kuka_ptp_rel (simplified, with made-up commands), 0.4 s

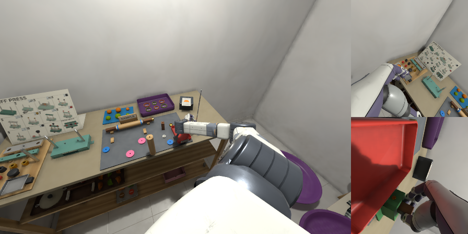R joints 11 57 -33 82 -6 -80 32, 425 -645 66, -44 -75 -50, 89 -44 -12, 16, tips 16 29 124, 25 61 125, 5 59 125, -10 43 56, -22 42 51. L joints 33 52 4 123 61 -88 90, 541 296 467, 39 -71 -58, -79 -59 18, 96, tips 15 12 123, 21 -106 124, 4 -106 125, -13 -107 122, -28 -104 102. Torso joints 805. Base. Head -49 42. Camera 106 -64 723, 49 -55 -68, -75 -66 0

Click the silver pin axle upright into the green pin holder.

R: PTP_REL {A1 -0.15, A2 0.31, A3 0.18, A4 0.65, A5 0.21, A6 -0.40, A7 -0.10}
R: GRIP(4.1)
R: SET_thumb({thumb_x -1.9, thumb_y -38.8, thumb_z 19.9})
R: SET_index({index_x 4.9, index_y 19.8, index_z 9.4})
R: SET_middle({middle_x 0.2, middle_y 17.2, middle_z 9.7})
L: PTP_REL {A1 -0.12, A2 0.02, A3 0.14, A4 0.05, A5 0.05, A6 0.01, A7 -0.02}
